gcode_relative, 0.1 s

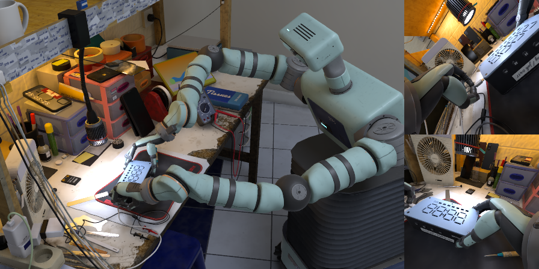R 789 -70 34, 38 47 -80, 79 -61 1, 67, tips 10 -1 105, 19 81 107, 5 76 106. L 877 63 31, 35 -26 -90, -75 49 -44, 0, tips 15 -33 90, 16 -45 92, 5 -38 53. Camera 959 904 780, -30 -78 -55, -93 36 -2

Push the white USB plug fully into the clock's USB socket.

T1 G91 G1 X0.0 Y0.0 Z0.0 A0.0 B0.0 C0.0 S52.3
T2 G91 G1 X-0.9 Y-0.3 Z-0.2 A-1.3 B0.3 C-0.4 S0.0
